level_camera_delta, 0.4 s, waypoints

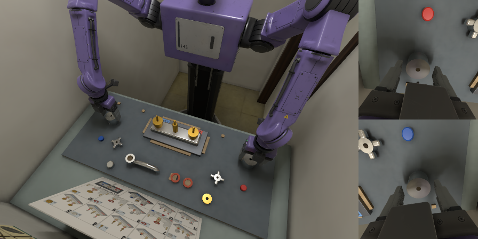R -326 679 478, 0 100 0, -93 0 36, 68. L 268 679 264, -1 100 0, -93 -1 36, 68. Base. Camera 744, -1 83 55, 100 2 0

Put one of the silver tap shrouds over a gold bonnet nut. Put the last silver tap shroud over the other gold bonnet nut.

R500517500 L500517499 B500500500
